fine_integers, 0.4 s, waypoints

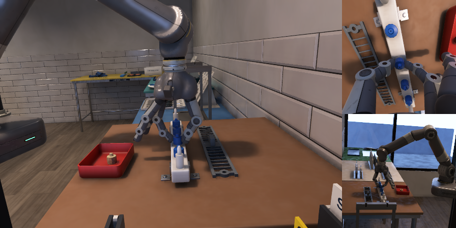R 580 213 69, 0 0 -100, -99 -10 0, 19, tips 0 -21 178, 30 107 170, 0 22 177, -30 107 170. Camera 799 -387 296, -36 90 -25, 93 35 -5
58034,21259,6856,-23310,21021,2,1932,0,-2068,17771,3034,10700,16986,0,2195,17671,-3034,10704,16965

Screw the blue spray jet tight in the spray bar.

57928,21219,6848,-23425,20944,0,4171,0,-3366,17470,3034,10730,16968,0,3196,17570,-3034,10653,16958
